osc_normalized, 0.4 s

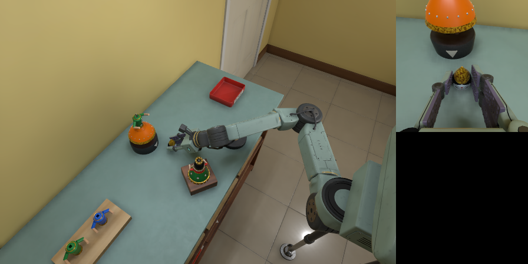R 830 -21 31, 77 13 -63, 16 -99 0, 36. Base. Camera 444 407 865, 31 -52 -80, -85 -52 0

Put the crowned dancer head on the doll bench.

[0.000, 0.000, 0.000, 0.000, 0.000, 0.000, 0.09, 0.000, 0.000, 0.000]
